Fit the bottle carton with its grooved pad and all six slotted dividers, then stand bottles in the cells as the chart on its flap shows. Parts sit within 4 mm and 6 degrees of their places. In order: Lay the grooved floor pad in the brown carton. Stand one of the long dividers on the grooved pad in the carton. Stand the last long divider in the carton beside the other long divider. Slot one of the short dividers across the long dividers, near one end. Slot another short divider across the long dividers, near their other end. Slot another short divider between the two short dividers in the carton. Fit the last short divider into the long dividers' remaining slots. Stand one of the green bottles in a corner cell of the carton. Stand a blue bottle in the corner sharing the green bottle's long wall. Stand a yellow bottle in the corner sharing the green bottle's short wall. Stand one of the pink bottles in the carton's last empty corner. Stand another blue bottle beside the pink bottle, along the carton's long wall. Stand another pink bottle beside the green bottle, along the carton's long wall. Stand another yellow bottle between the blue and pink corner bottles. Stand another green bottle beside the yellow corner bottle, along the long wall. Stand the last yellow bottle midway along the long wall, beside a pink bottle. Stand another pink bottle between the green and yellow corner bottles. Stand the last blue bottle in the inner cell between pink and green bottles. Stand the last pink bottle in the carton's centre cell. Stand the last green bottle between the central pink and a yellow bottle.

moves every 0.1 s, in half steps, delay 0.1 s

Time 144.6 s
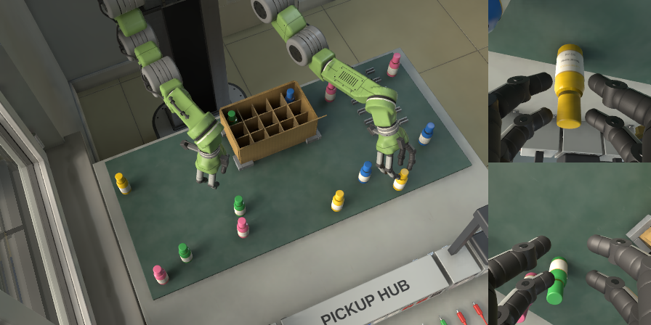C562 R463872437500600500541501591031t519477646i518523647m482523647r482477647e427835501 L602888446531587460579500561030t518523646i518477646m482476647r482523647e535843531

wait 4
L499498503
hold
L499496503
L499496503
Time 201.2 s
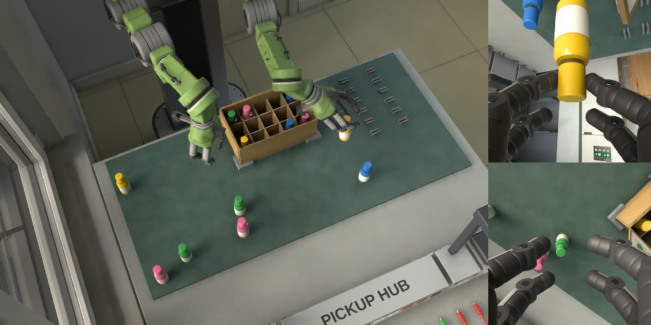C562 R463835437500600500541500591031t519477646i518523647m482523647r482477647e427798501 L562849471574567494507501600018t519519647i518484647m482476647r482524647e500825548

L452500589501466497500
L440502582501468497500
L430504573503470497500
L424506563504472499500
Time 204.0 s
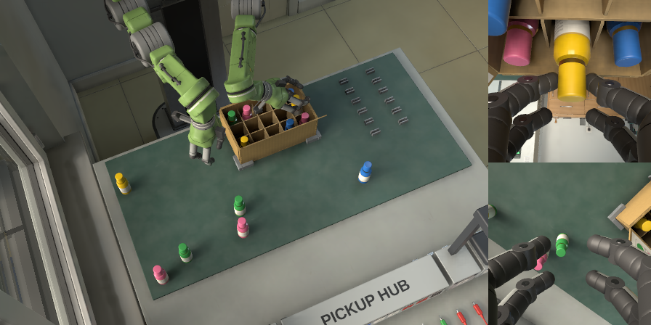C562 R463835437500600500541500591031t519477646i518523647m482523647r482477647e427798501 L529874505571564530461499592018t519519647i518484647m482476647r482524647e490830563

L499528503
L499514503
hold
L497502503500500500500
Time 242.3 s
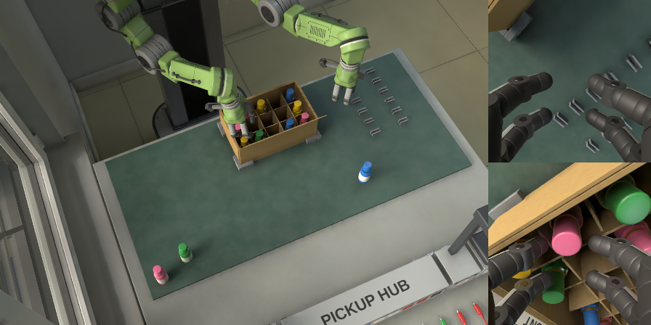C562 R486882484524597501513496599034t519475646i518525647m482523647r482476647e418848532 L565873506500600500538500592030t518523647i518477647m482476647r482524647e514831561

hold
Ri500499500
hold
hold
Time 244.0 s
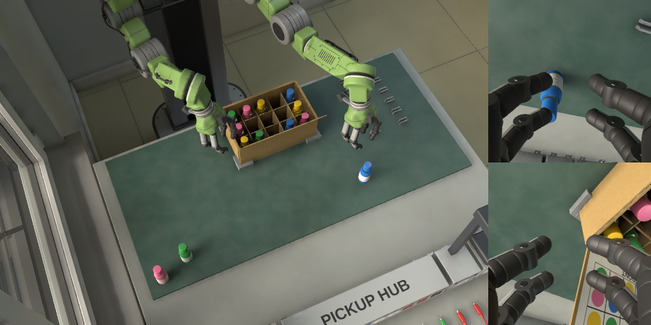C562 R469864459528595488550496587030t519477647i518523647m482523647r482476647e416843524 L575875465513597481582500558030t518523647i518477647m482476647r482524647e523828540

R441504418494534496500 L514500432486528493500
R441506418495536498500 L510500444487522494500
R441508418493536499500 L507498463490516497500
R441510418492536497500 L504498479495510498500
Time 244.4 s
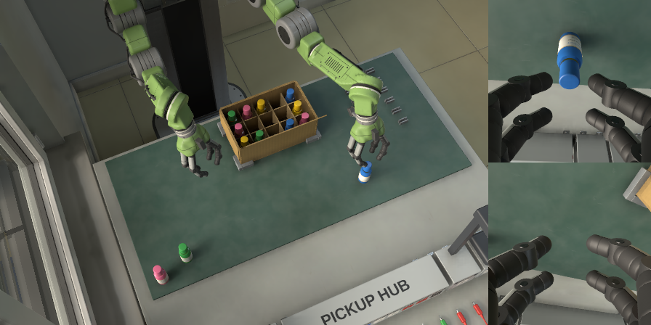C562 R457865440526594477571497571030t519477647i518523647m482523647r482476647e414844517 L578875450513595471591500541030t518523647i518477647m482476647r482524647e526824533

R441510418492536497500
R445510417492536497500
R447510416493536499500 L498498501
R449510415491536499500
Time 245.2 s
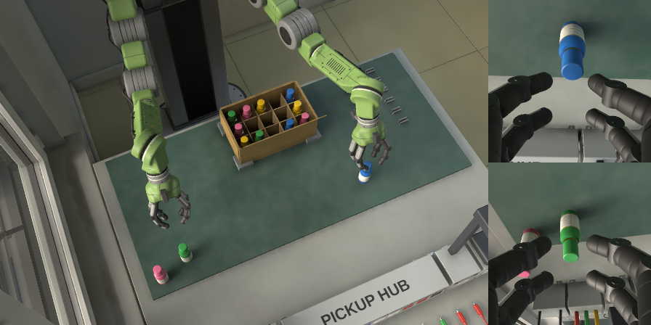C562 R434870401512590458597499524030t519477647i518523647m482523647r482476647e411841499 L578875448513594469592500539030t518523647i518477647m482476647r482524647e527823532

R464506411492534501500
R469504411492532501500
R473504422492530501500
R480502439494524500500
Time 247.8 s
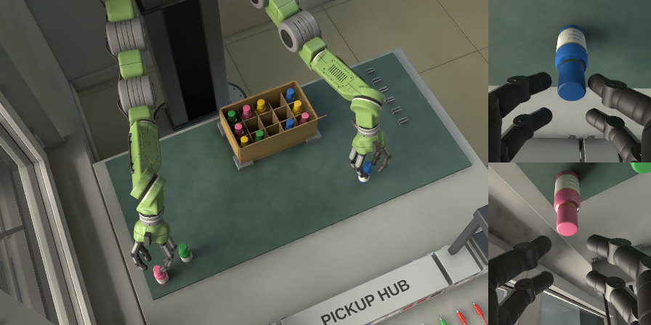C562 R424872372494587450599500487030t519477647i518523647m482523647r482476647e413825479 L580885446513594468593500538031t518523647i518476647m482476647r482524647e528825530

hold
hold
Lt500495500i500508500
hold
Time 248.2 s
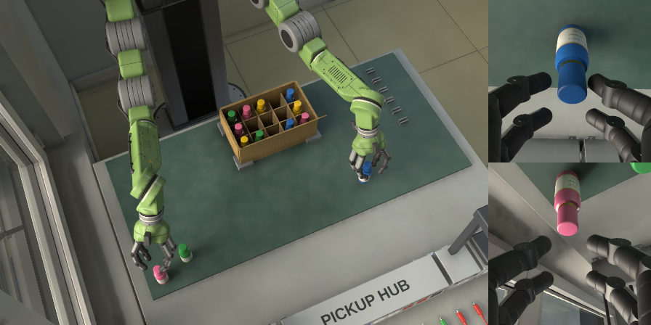C562 R424872372494587450599500487030t519477647i518523647m482523647r482476647e413825479 L580885445513594468593500538031t518523647i518476647m482476647r482524647e528825530

Li500508500
Lt500498500
Lt501496500i500507499
Lt501495499i500509498
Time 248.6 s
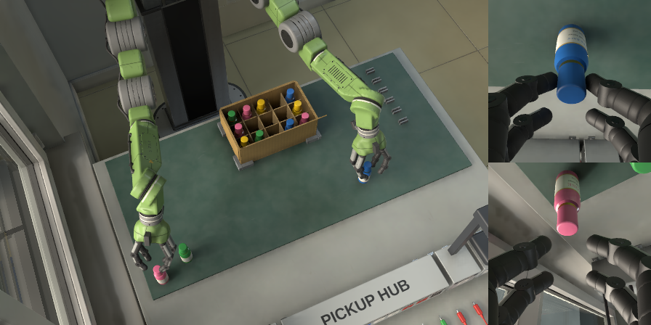C562 R424872372494587450599500487030t519477647i518523647m482523647r482476647e413825479 L580885445513594468593500538021t518520647i518483647m482476647r482524647e528825530

Lt501493498i500511497
Lt500492497i500512496
Lt499491496i500512495
hold
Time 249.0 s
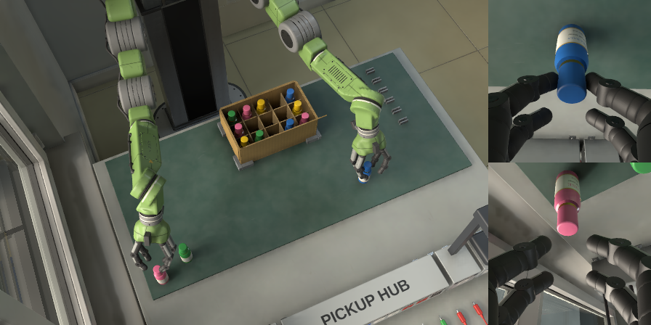C562 R424872372494587450599500487030t519477647i518523647m482523647r482476647e413825479 L580885445513594468593500538019t519519647i518484648m482476647r482524647e528825530

hold
hold
L499486503
L499470503
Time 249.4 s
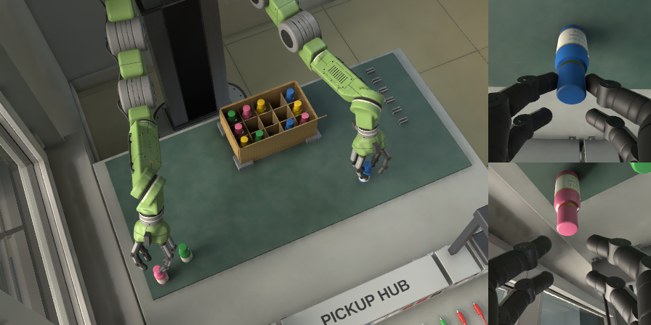C562 R424872372494587450599500487030t519477647i518523647m482523647r482476647e413825479 L580885445513594468593500538019t518519647i518484647m482476647r482524647e528825530

L499446503500502500500
L499424503
L500404504500504500500
L497394503500506500500
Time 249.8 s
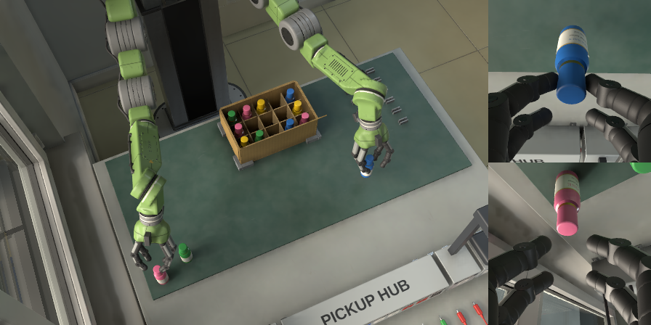C562 R424872372494587450599500487030t519477647i518523647m482523647r482476647e413825479 L580873445513594468593500537019t518519647i518484647m482476647r482524647e528822530

L485390500500506500500
L468396496498506501500
L445410492498506501500
L424428488500506500500
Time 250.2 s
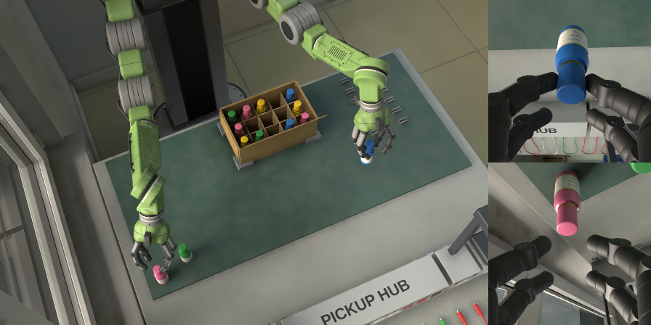C562 R424872372494587450599500487030t519477647i518523647m482523647r482476647e413825479 L575850444511593466595500533019t518519647i518484647m482476647r482524647e528814529

L407448484
L398464483500504500500
L394470484500504500500e451494490
Re501492497 L394470489500504500500e452490493
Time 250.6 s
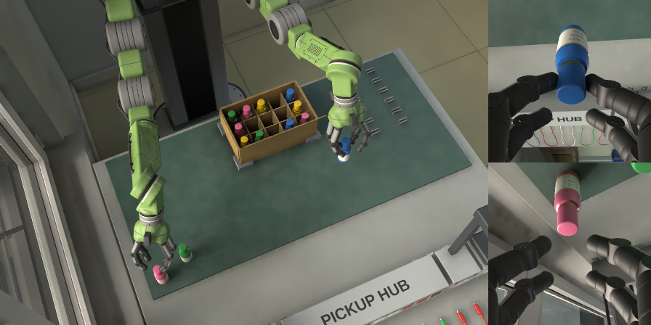C562 R424872372494587450599500487030t519477647i518523647m482523647r482476647e413825479 L555840440511593465596500529019t518519647i518484647m482476647r482524647e520812527

L396466494500504500500e452490493
Re500498496 L401460501e457488494
Re500498496 L408450513e460482501
Re500500496 L415450530501502502500e462484513
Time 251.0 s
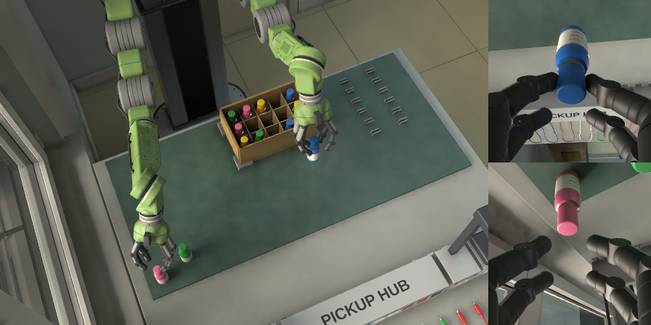C562 R424872372494587450599500487030t519477647i518523647m482523647r482476647e413824479 L532831438511593465596499528019t518519647i518484647m482476647r482524647e509810526

L422460553500504500500e463500530
L428480574500504500500e466516548
Re501494497 L436496588501504502500e470522566
L441504595501506502500
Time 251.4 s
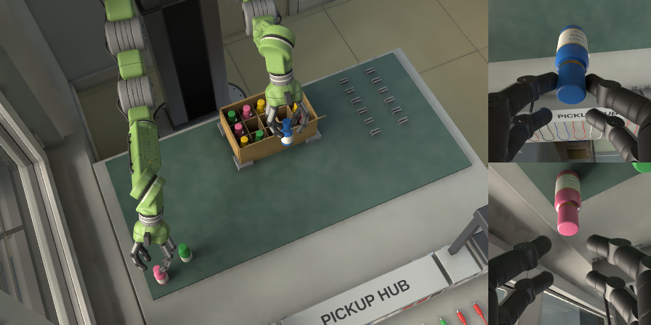C562 R424872372494587451599500487030t519477647i518523647m482523647r482476647e413825479 L515825450510593463597499525019t518519647i518484647m482476647r482524647e500811534

Re500496494 L446514595501506502500e477536572
Re500494496 L447522594500506500500e480546568
Re501492497 L451534593502506499500e483552569
L453544588503506501500
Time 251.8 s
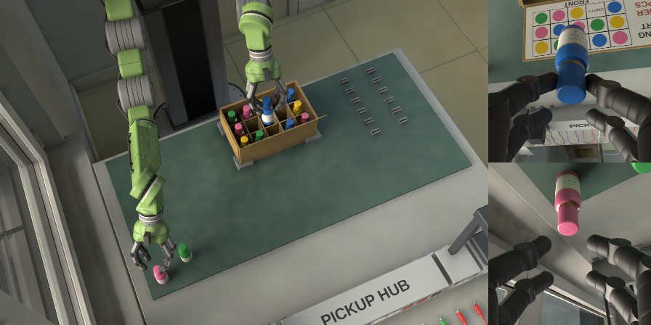C562 R424872372494587451599500487030t519477647i518523647m482523647r482476647e413824479 L502828470509592461598500521019t518519647i518484647m482476647r482524647e494820551

L460562577503508501500
L468576565502508499500
Re501496497 L479578545500508500500e498554559
Re501494497 L489570526e501542545
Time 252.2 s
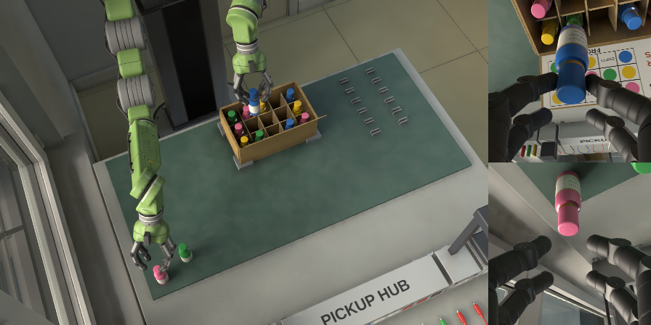C562 R424872372494587450599500487030t519477647i518523647m482523647r482476647e413824479 L493842485507592461599499516019t518519647i518484647m482476647r482524647e491832567

L496550512501504502500
L499532507
L500514504
hold
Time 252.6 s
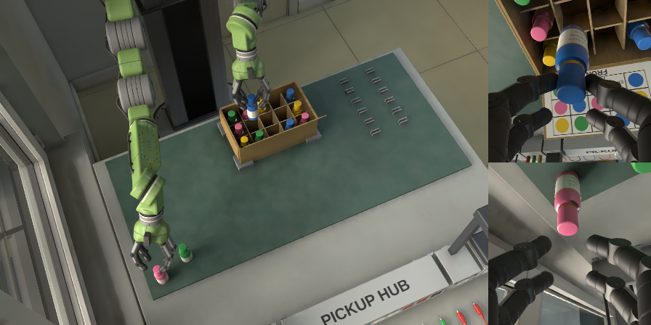C562 R424872372494587450599500487030t519477647i518523647m482523647r482476647e413823479 L492852487505592461599500513019t518519647i518484647m482476647r482524647e491840574

hold
L501518504
L502538506499502503500
L501554504
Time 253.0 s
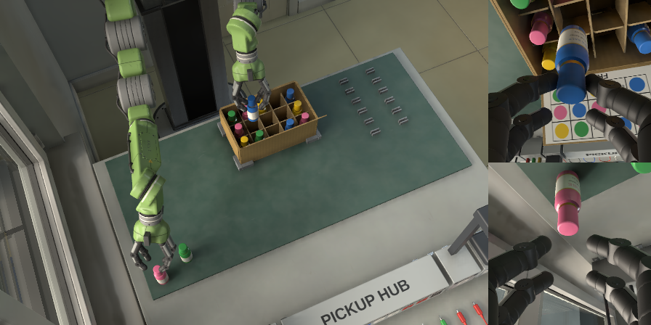C562 R424872372494587450599500487030t519477647i518523647m482523647r482476647e413824479 L492855487505592461599501513019t518519647i518484647m482476647r482524647e491841575

L501566504
L501572504
L501570502
L501568502
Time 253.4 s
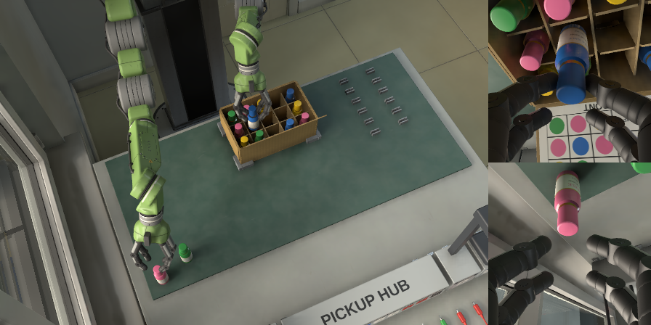C562 R424872372494587450599500487030t519477647i518523647m482523647r482476647e413824479 L493870487504592461599502513019t518519647i518484647m482476647r482524647e491848579

L500564504
L500546504
L501528502498500501500
L501512502
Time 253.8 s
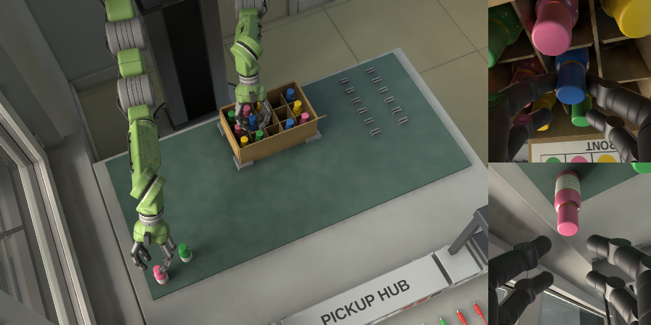C562 R424872372494587450599500487030t519477647i518523647m482523647r482476647e413824479 L492882487503592460599502513019t518519647i518484647m482476647r482524647e491853584

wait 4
L501500502
hold
hold
L501500502t500504500i500494500
Lt500507500i500492500
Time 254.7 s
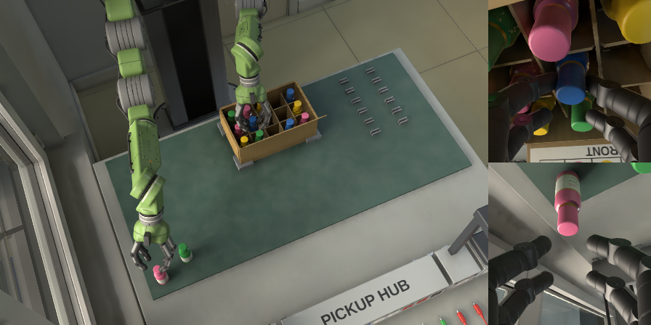C562 R424872372494587450599500487030t519477647i518523647m482523647r482476647e413824479 L493883487503592460599502513019t518519646i518484647m482476647r482524647e491853585

Lt500509500
L501500502t500504500i500495500
Lt500499500i500499500
Lt500496500i500501500
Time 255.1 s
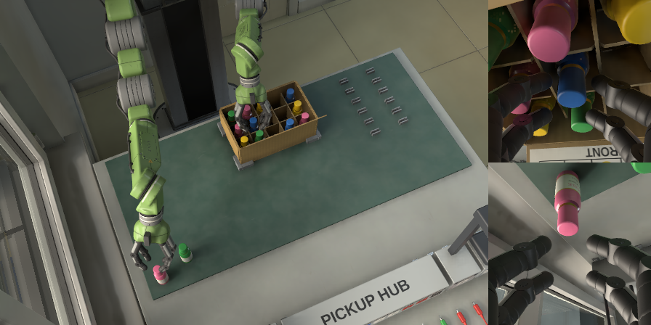C562 R424872372494587450599500487030t519477647i518523647m482523647r482476647e413824479 L493883487503592460599502513034t518527646i518476647m482476647r482524647e491853585

hold
hold
hold
hold
L501480502
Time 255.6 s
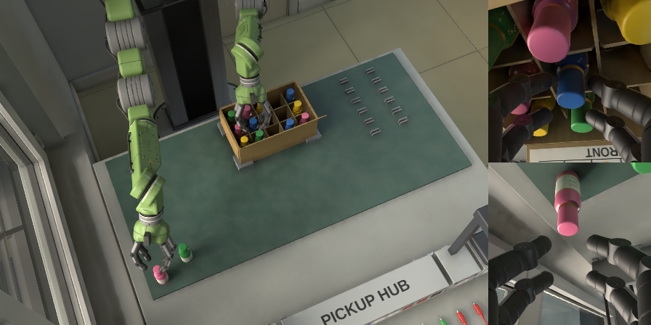C562 R424872372494587450599500487030t519477647i518523647m482523647r482476647e413824479 L493883487503592460599502513029t518523646i518477647m482476647r482524647e491853585

L501456502
L501428502
L503408501
Re501500497 L516404496e501458459
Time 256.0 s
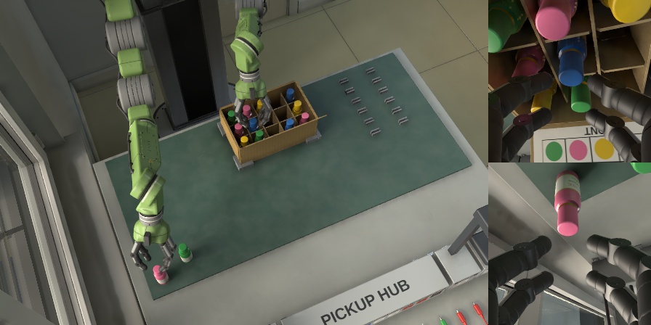C562 R424872372494587450599500487030t519477647i518523647m482523647r482476647e413824479 L493874487503591460599502513029t518523646i518477647m482476647r482524647e491851582

L533412487
L560432473
L583454465
L595470464
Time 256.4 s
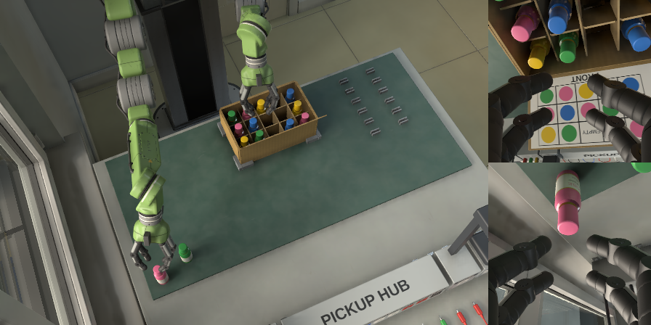C562 R424872372494587450599500487030t519477647i518523647m482523647r482476647e413824479 L500856484503592460599502512029t518523646i518477647m482476647r482524647e493842572

L601478468499498498500
L606486479
L607490492
L604496512
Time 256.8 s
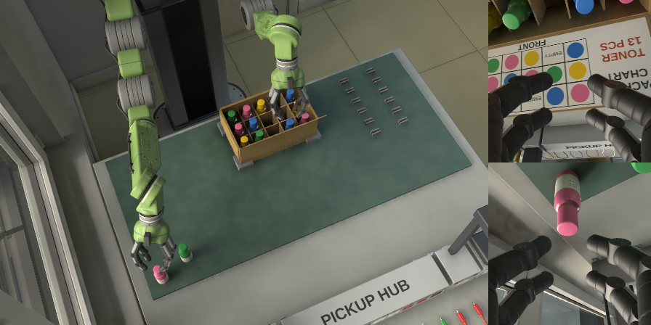C562 R424872372494587450599500487030t519477647i518523647m482523647r482476647e413824479 L522851477503592460599502513029t518523646i518477647m482476647r482524647e500838562

L603502530
L599502547500498496500
L594500557
L585498567
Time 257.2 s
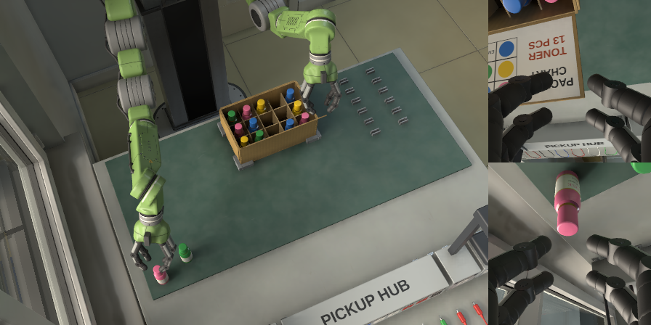C562 R424872372494587450599500487030t519477647i518523647m482523647r482476647e413824479 L545851482504592460599501513029t518523646i518477647m482476647r482524647e507836561

L581498573
L576504577
Re501498497 L571516575e513496527
L560542564
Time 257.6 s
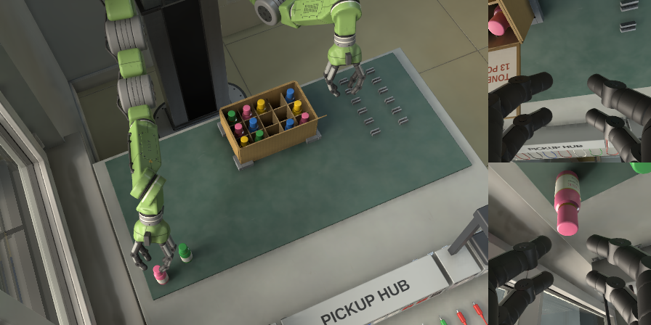C562 R424872372494587450599500487030t519477647i518523647m482523647r482476647e413824479 L563851498505592460599501514029t518523646i518477647m482476647r482524647e512835567

L547568552
L528576532
L513570516
L505550507
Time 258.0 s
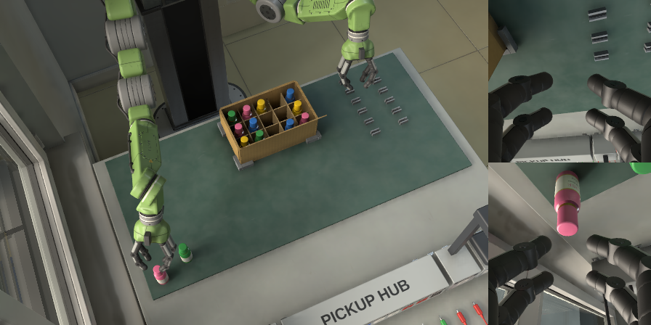C562 R424872372494587450599500487030t519477647i518523647m482523647r482476647e413824479 L573864509505592460599501514029t518523646i518477647m482476647r482524647e512840572

L501530504
L499512503
hold
hold
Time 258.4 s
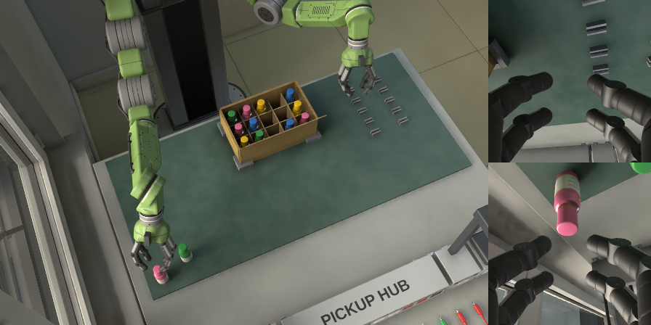C562 R424872372494587450599500487030t519477647i518523647m482523647r482476647e413824479 L574872510505592460599500514029t518523646i518477647m482476647r482524647e510843574

hold
hold
L498498501
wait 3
R498508501t500499500i500501500
R499520496
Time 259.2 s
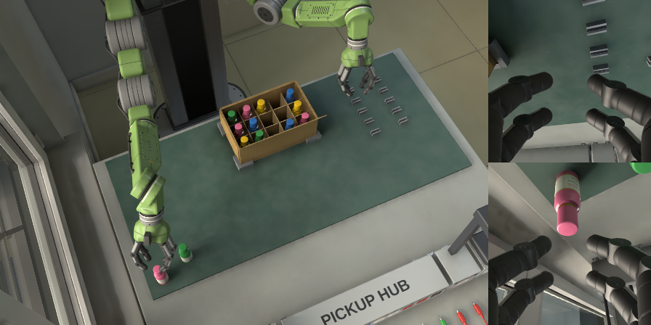C562 R424872372494587450599500487030t519477647i518523647m482523647r482476647e413824479 L574872510505592460599500514029t518523646i518477647m482476647r482524647e510843573

R497530493
R498534490
R497536488
R497532488
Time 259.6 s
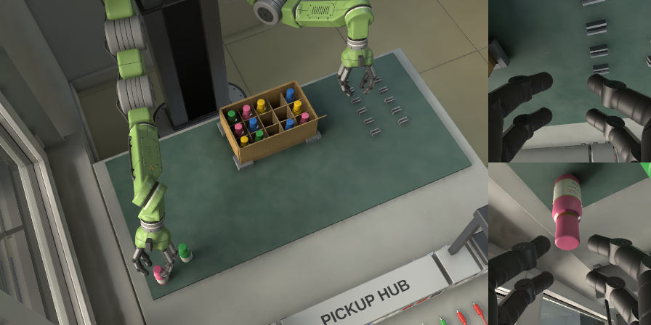C562 R424880369494587451599500487031t519476647i518524647m482523647r482476647e413822477 L574872510505592460599500514029t518523646i518477647m482476647r482524647e510843573

R497524493
R497514499
hold
R499500503
